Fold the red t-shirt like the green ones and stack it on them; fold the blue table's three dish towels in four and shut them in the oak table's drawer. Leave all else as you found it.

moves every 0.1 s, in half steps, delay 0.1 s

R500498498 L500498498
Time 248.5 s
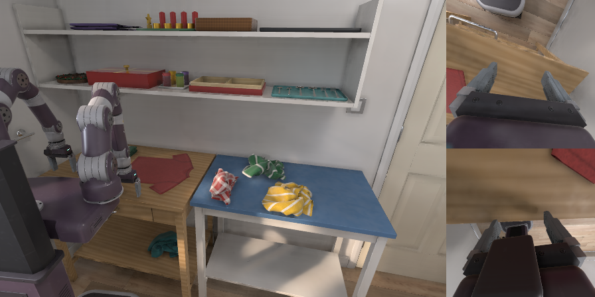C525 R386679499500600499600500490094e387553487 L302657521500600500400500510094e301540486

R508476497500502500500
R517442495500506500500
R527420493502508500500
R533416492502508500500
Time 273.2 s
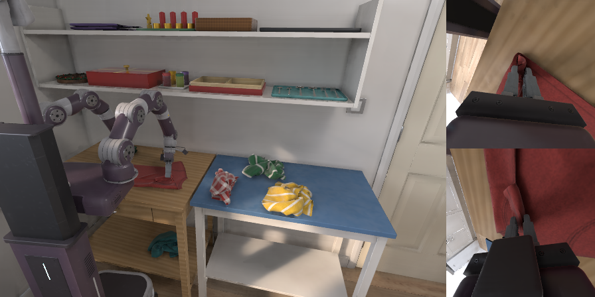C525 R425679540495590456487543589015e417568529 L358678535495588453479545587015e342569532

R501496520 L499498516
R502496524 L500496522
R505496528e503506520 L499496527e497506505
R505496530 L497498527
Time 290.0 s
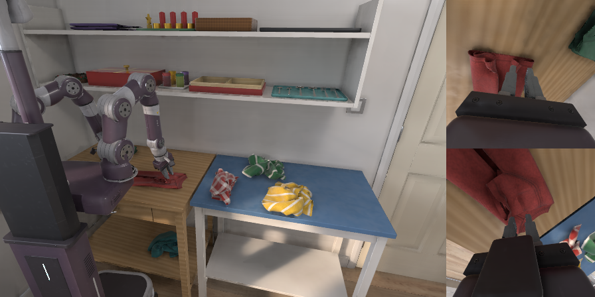C525 R429670530513595527556470578021e417546504 L356670551507596528502471596021e336551514

hold
R498498498500500500505 L497498496500500500505
R503486495494504503500 L497486496494498501500
R511466494485510509500 L496468499485494505500
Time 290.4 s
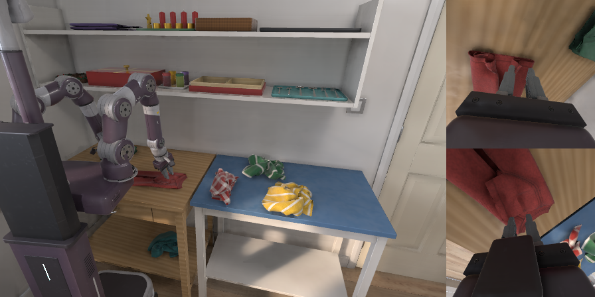C525 R429670529513596526556471578026e417546504 L356670551507596528502472596026e336551514

R519452495480514512504 L494454501477492506504
R522444496478516514500e502460479 L489446498471490507500e469474487
R524438496476516514504 L491440497466488506505e466472490
R523436490476518514500 L495424483458488503500e460472481
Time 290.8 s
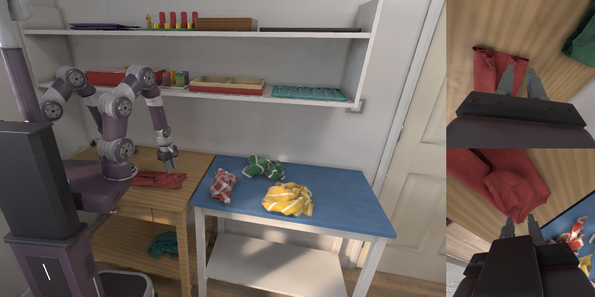C525 R433660529506599511566488574035e418538500 L353663554500598519498481598035e338543520

R519440495480514512500 L507422481461492497500e467472485
R509470494 L506466489
R504492497496502501500 Le496500503
L500498500e500500502
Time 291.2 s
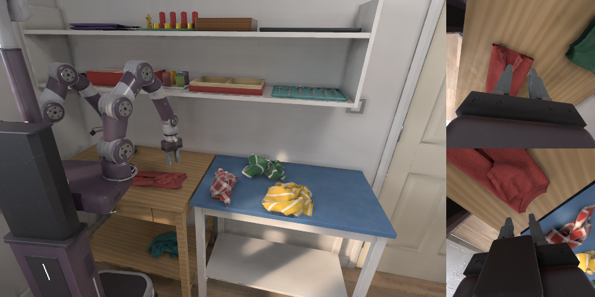C525 R437651528500600500572500570034e418534497 L354651551500600500493500600035e332538517

R498498498
R489498494502504500500 L500498502500506500500
R469498487504510501500 L502498514498520500500
R456500481505516503500 L504498522498532498500
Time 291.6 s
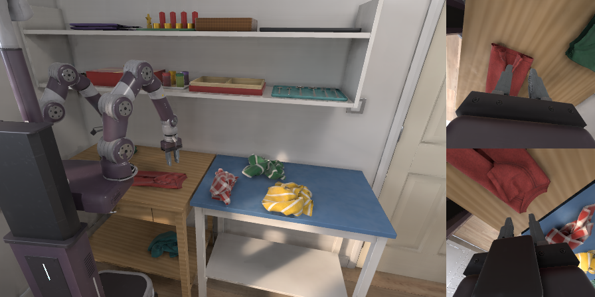C525 R436651527500600500573500568034e418533496 L354651552500600500497500600035e332539517

R450500482505518503500 L506500523500536498500
R447500485507518503503 L508502521500536498500
R445500487507518503500 L507500519500536498500
R445500489507518505500 L505500515500536498503
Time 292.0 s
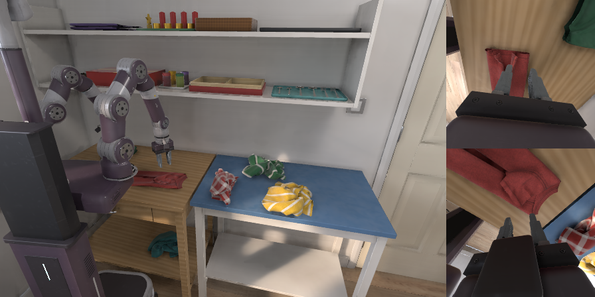C525 R425651524499600505582498558037e413531493 L356651557501600498523501597035e332541520

R444502491505518505500 L504502513500534498500
R442502494505518505500 L506504513500534498500
R440502496507518503500 L506504511500536498500
R438502496507518503500 L504504510499536496500
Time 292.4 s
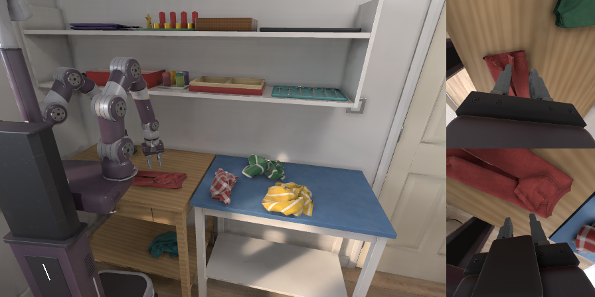C525 R413652523497600509589498546037e407530492 L358652561501600497548502588038e333544522

R437504499505516505500 L503504508499536496500
R435504501505516505500 L503504506500534498500
R434502503507518505500 L505506503500536498500
R434502503507518505503 L505506503500536498500
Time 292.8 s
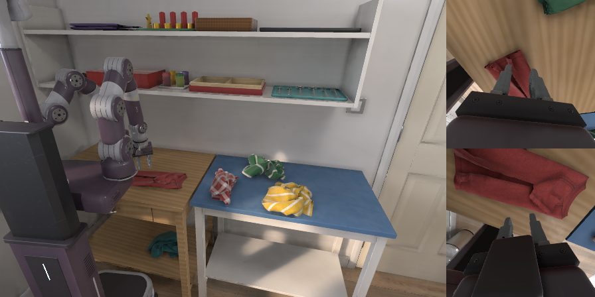C525 R402653522498599513594498535037e401530492 L359653563502600496568501574038e334546524

R434504505507518507500 L502506502500536498500
R432504506505518507500 L502506502500534498503
R432504506505518505500 L504508499500534498500
R427508511507518505500 L504512497500536498500
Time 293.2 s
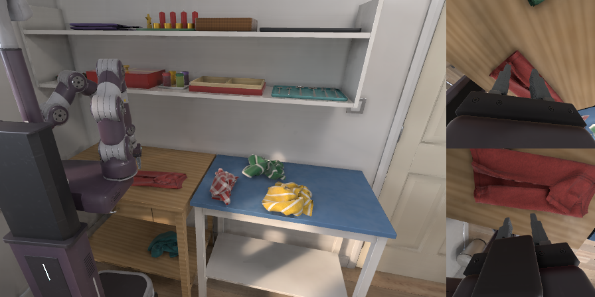C525 R387655523497598518598499520040e393532492 L360655564502600495587501550041e335547526

R418516516509520505500 L503518493500536498500
R410524522509522503500 L502526489500534498500
R405532527509522503500 L502536486498532500500
R411538528511522504500 L500542486498532500500
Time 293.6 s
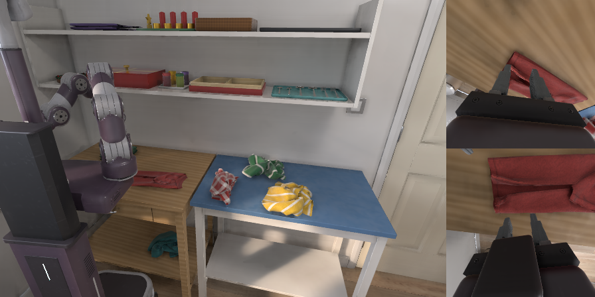C525 R370660527501597524600498504040e380536497 L361660562501600494597500525041e336550527

R433540522511522504500 L500542488500534498500
R456538514509518503500 L500538490500528498500
R479536506 L501536494
R494532501 L502534498
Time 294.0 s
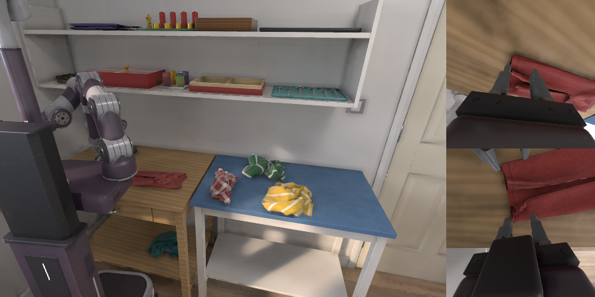C525 R358670531504595530599499489040e366545501 L361669560500600493600500504041e339555530

R498532500 L500532498
R498526500 L500526498
L500512498
hold
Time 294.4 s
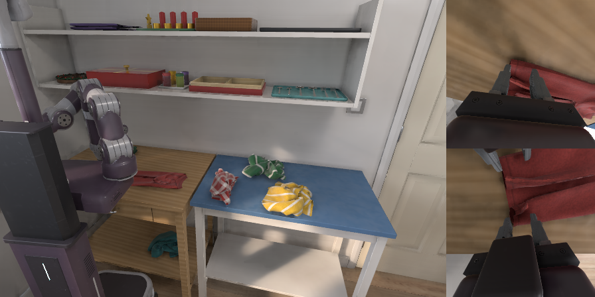C525 R357676531504595530599500490040e364552503 L361676560500600493600500504041e341560533

hold
hold
hold
R500508498 L500506498
R500516498 L500514498
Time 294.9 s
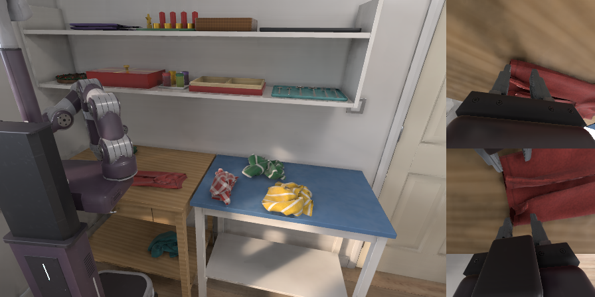C525 R357676531503595530599500490040e364552503 L361676560500600493600500504041e341561533

R500520498 L500518498
R500518498 L500518498
R500518498 L500518498
R500516498500500500497 L500516498500500500497
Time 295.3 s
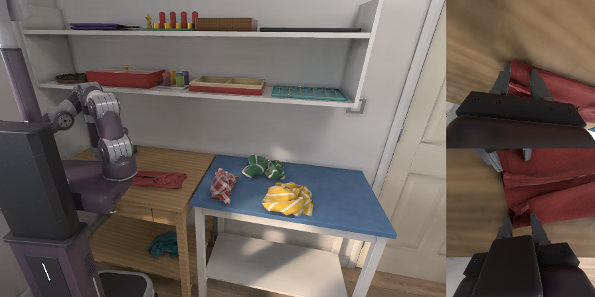C525 R357680531503595530599500490040e363556504 L361679560500600493600500504041e342563534

R502510498 L500510500500500500509
hold
hold
hold
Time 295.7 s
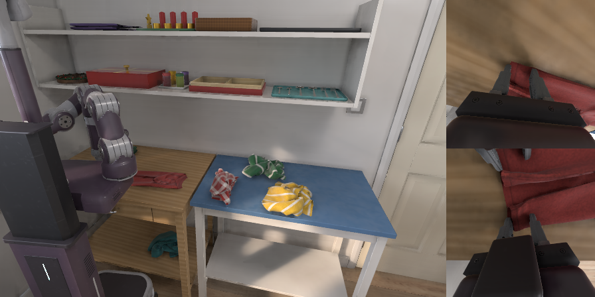C525 R357682531503595530599500490037e363559505 L361682560500600493600500504040e342565535

hold
R500500498500500500503
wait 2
R500502500
R500504500
hold
R500504498500500500497
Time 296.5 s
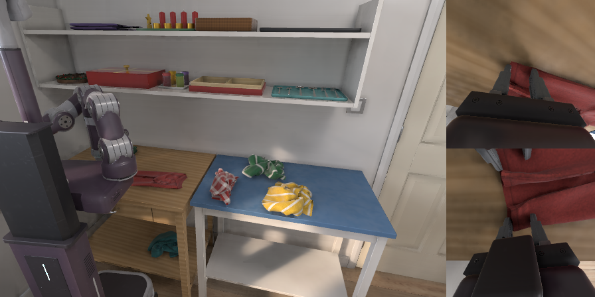C525 R357683531503595530599500490040e363559505 L361682560500600493600500504040e342565535

hold
hold
hold
hold
R504504499500500502497 L504504497500500500495
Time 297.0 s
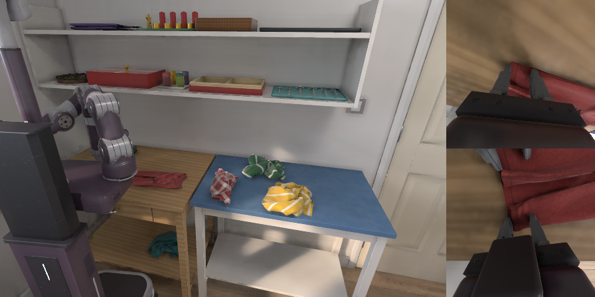C525 R357683531504595530599499490037e362559505 L361682560500600493600500504040e342565535

R508504499500500502493 L508504499500500500490
R510504498 L510504498
R510504498500500500495 L510504498500500500495
R510504498 L510504498
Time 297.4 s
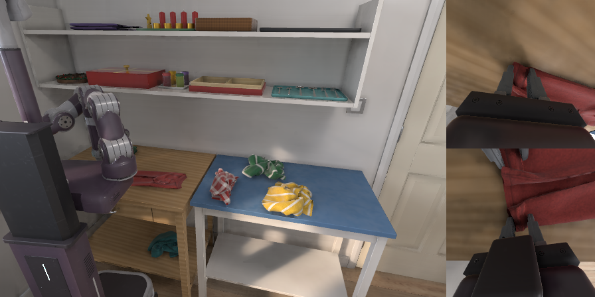C525 R358683531503595531599500490030e364559504 L362682560500600493600500504030e343566535

R508504499500500500495 L508504497500500500495
R508504499 L508504497
R508504499498500500495 L506504497500500498495
R508504497 L506504497
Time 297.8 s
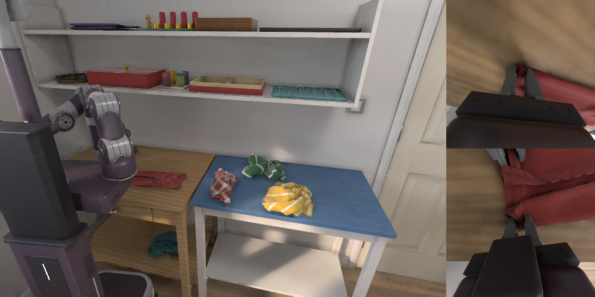C525 R360683531503595531599500490020e365559504 L363682560500600493600501504020e344566534

R506504497500500500495 L506504497500500500494
R508504497
R506504497500500500497 L504504497500500500497
R506504499 L504504497
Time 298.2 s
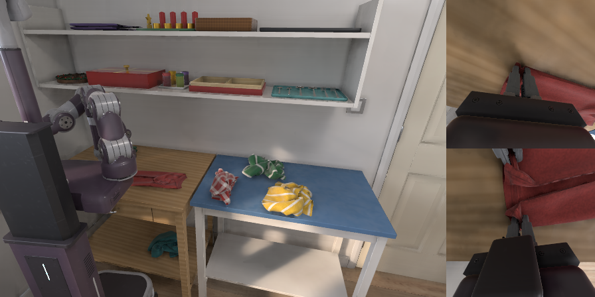C525 R361683531503595531599500490010e366559504 L365682560500600493600500504011e344566534

L504504497
R504504497500500500495
hold
hold
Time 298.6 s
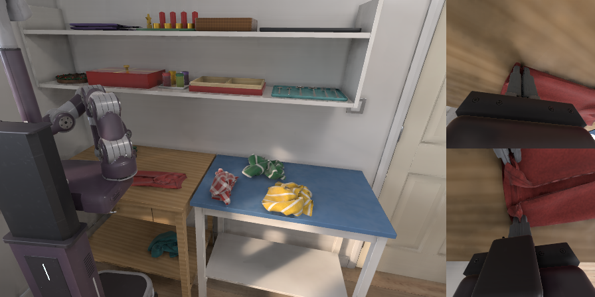C525 R361683531503595531599500490003e366559504 L365682560500600493600500504007e345566534

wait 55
Le500504502
Le500504502
L502502498e500504502
Le500504502
Le500504502
R502500498 L500500498e500500500
R498492498 L496492499e496494499
R492484499 L492484499e492488499
R487480498 L487482498e490486500
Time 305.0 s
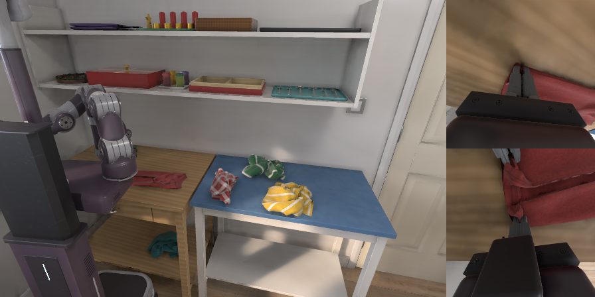C525 R362682531503595530599500490003e366558504 L365681560500600493600500504007e344566534

R486484498 L486484500500500500500e490488500
R482492501 L484490501500498500500e490492502
R480496501 L482494501500496500500e489494504
R478496502 L478496502500496500500e487496506
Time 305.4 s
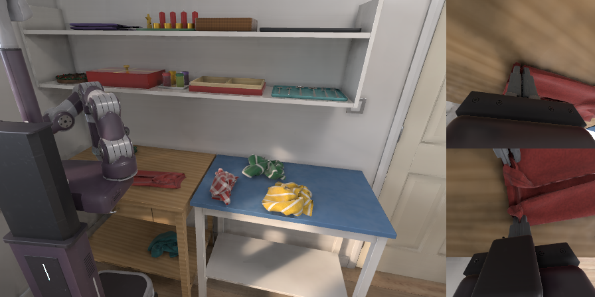C525 R359679531503595531599500490003e364555504 L362678560500600493600500504007e342563533

R476496502 L476496500500496500500e485496507
R474496501 L474496501500496502500e485494505
R470496501 L472496501500496502500e483496507
R468496502 L468496502500494500500e481494507
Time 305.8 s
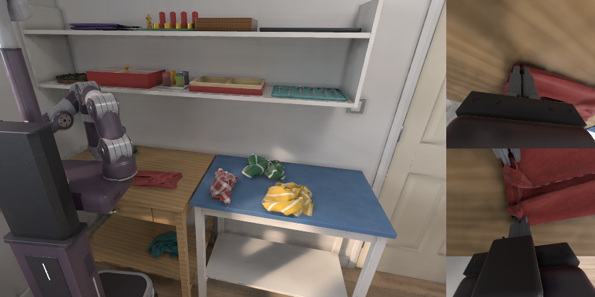C525 R354679532504595530599499490003e361555504 L357678561500600493600500508007e339561534

R466496502 L466498502500494500500e477494508
R462498503500500502500 L464498502500496500500e477494508
R462498503 L462498503500496500500e475494508
R500498498 L500498498500500500500
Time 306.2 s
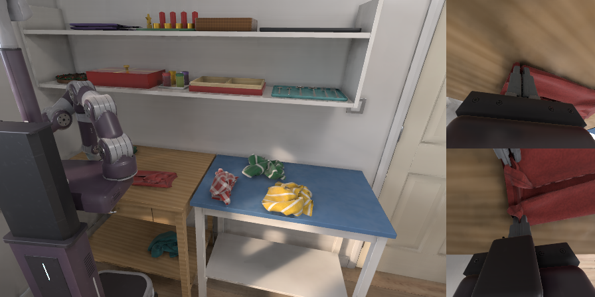C525 R347678532504595530599499490003e355555504 L351677561501600493599500511007e334560536

hold
R512498498500500500500
R504500497
hold
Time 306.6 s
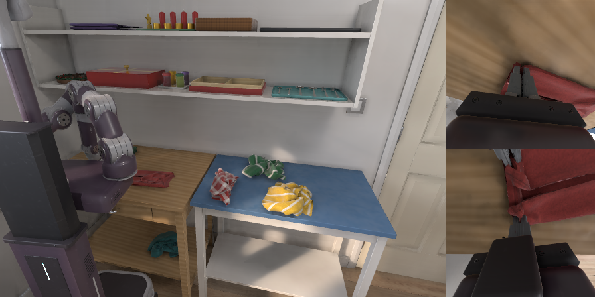C525 R346678532503595531599500490003e355555504 L350677561501600492599500512007e334560536

hold
hold
hold
B500505500
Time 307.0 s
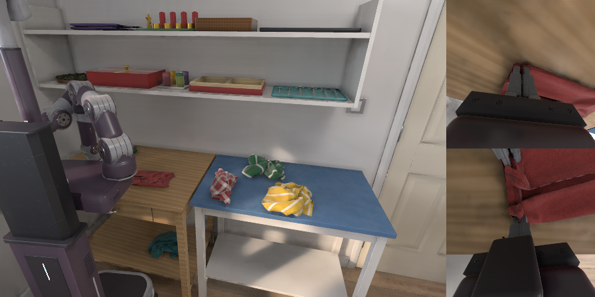C525 R346678532504595530599500490003e355555504 L349677561501600492599500512007e334560536

B500518500
B500534500
B500544500
B500547500
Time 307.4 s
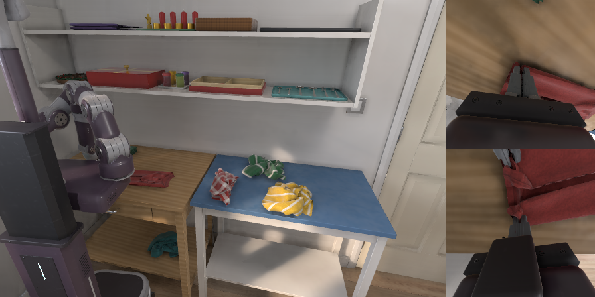C525 R343678533503595531599501490003e348555505 L346677562500600493599501511007e327560537

B500541500
B500529500
hold
hold
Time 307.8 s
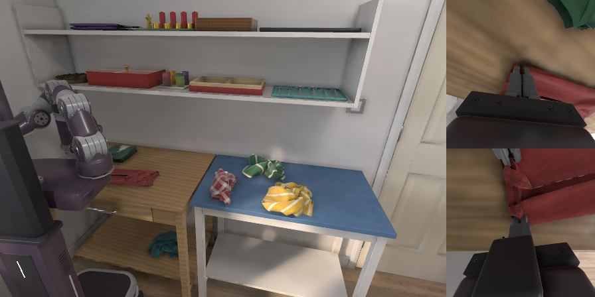C525 R322678535504595530599499490003e331555506 L325677564502600492599499512007e310560538

hold
hold
hold
hold
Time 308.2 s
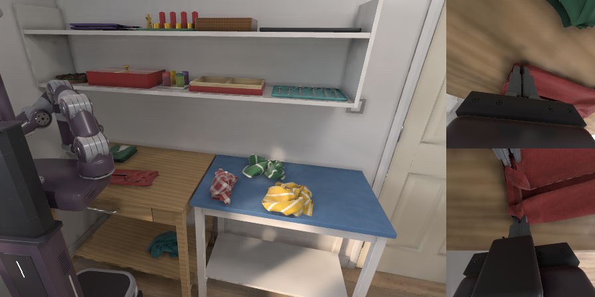C525 R322678535503595530599500490003e331555506 L325677564501600492599500511007e310560538

hold
hold
hold
hold
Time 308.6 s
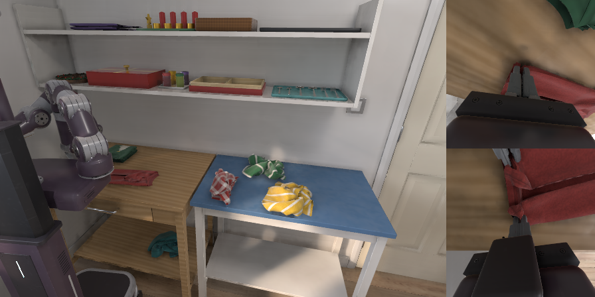C525 R321678535504595530599500490003e330555506 L325677564501600492599500512007e310560538

hold
hold
R508476497 L508476497
R515454495 L514454498
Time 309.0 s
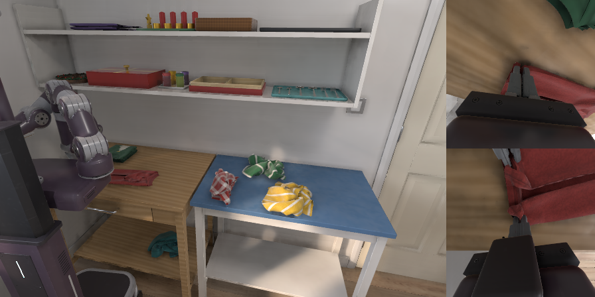C525 R321678535504595530599500490003e330555506 L325677564501600492599500512007e310560538

R521450492 L519450495
R523458494 L523456494
R526466496 L526464496500504500500
R530470495 L528470497500508500500
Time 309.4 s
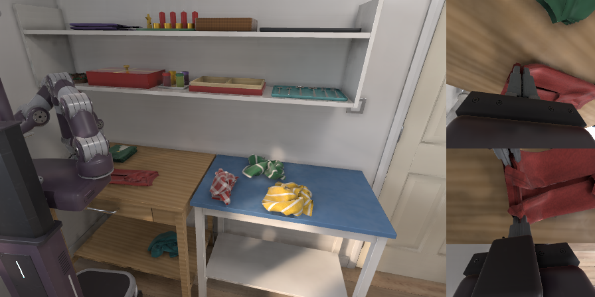C525 R325669534503595531599500490003e336546504 L328668563501600493599500512007e310553534

R534474494 L534472496500510500500
R539476493 L537474494500510500500
R543480492 L541480493500510500500
R541486493 L541486493500508500500
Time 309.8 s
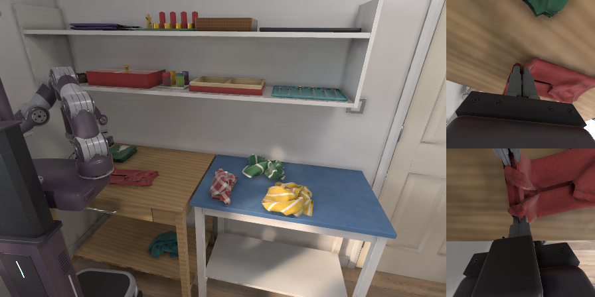C525 R332663533503595530599500490003e342540502 L335662563500600493600500505007e313551530

R527494493 L528492495500506500500
hold
R500498498
hold
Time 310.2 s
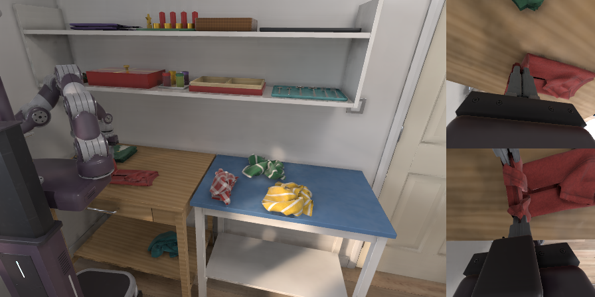C525 R338661533503595530599500490003e347539501 L342660562500600493600500500007e316552529

hold
hold
B500499500
L500498498 B500490500
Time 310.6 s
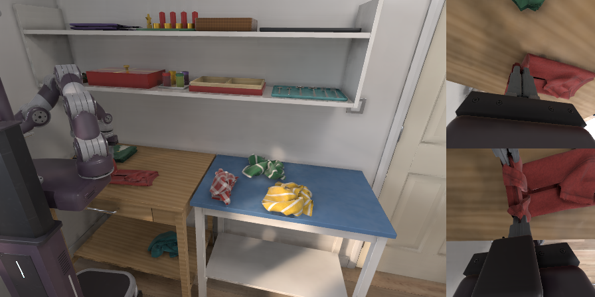C525 R338661533503595530599500490003e347539501 L341660562500600493600500500007e315552529

B500475500
B500461501
B500453501
B500453500
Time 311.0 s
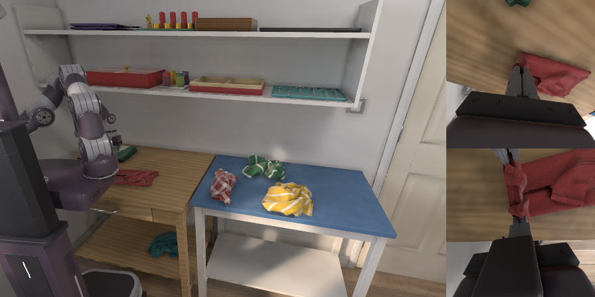C525 R344661532504595530599499490003e356538499 L347660562501600493600499500007e325552528

B500463500
B500478500
hold
hold
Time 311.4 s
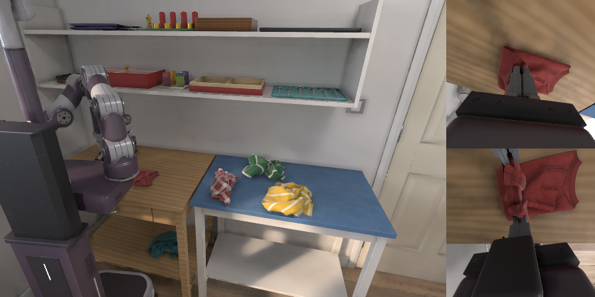C525 R365661530503595530599501490003e372539498 L368660559499600493600501500007e340551526

hold
hold
hold
hold
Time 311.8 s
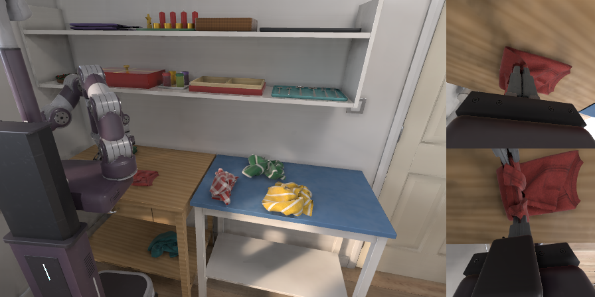C525 R362661530504595530599499490003e372539498 L366660560500600493600500500007e341552526

hold
hold
hold
hold
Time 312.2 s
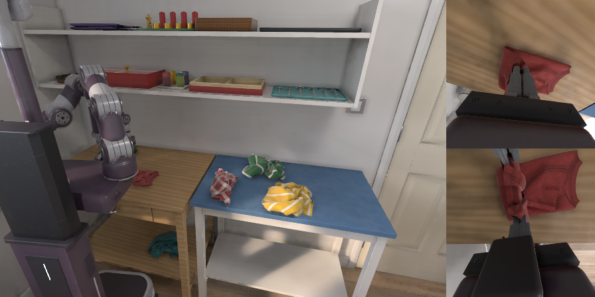C525 R363661530503595530599500490003e372539498 L366660560500600493600500500007e341552526

R519500495 L519500495
R537502494 L537502494
R545506492 L543504493
R543508493 L541506491
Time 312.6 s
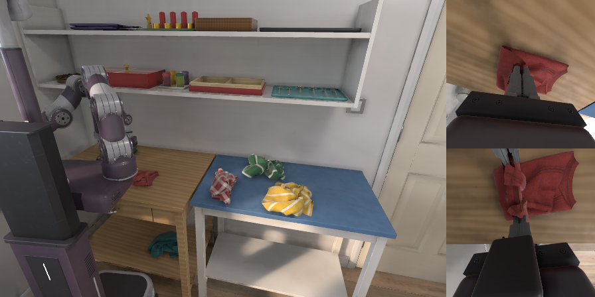C525 R367661530503595530599500490003e375539497 L370661559500600493600500500007e343553526

R541510493 L539510491
R537512494 L537510494
R535512492 L535512494
R534514494 L534514494
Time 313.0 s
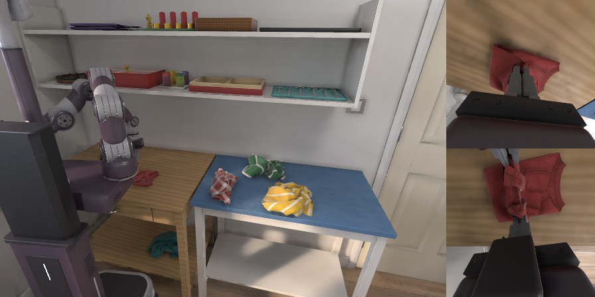C525 R376664529503595530599500490003e382541496 L379663558500600492600501500007e348557525

R534518494501500504500 L531518493500502502500
R532522495501500508500e539528477 L529522493501504504500e514518500
R531526493504500511500 L529528493503506506500
R530532495504500511500 L527534493503506506500
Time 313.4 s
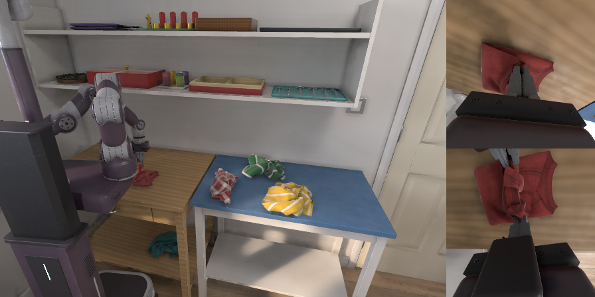C525 R383668528499595530599504490003e389546492 L386667557498600492600502499007e353562525

R530538495502500510500e526536520 L525540494501506506500
R524538496500500510500e522530547 L521538494501506504500
R511524496e514520532 L512524498500504502500
Re504508511
